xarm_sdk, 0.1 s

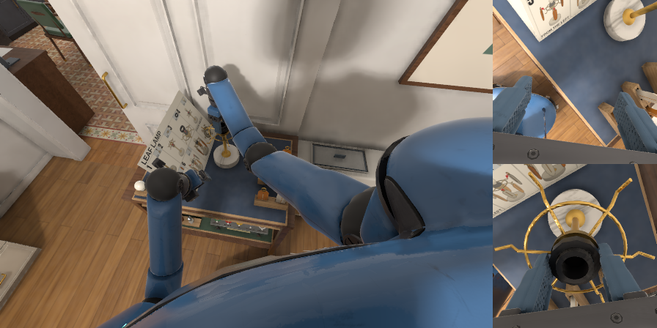R 682 -170 1132, 0 1 -100, 65 -76 0, 53. L 436 11 1155, 36 -21 -91, 15 -95 28, 94. Base. Camera 95 -27 1757, 50 -22 -84, -40 -92 0
right.set_servo_cartesian([681.7, -170.3, 1132.3, -179.8, -0.4, 40.4])
right.set_gripper_position(481)
left.set_servo_cartesian([435.9, 10.9, 1155.2, 162.6, -18.3, 14.6])
left.set_gripper_position(850)
base.move(0.0, 0.0, 0.0)

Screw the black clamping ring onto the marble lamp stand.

right.set_servo_cartesian([681.6, -171.2, 1131.9, -179.8, -0.4, 15.9])
right.set_gripper_position(589)
left.set_servo_cartesian([435.3, 10.3, 1155.5, 162.6, -18.3, 14.6])
base.move(0.0, 0.1, 0.0)
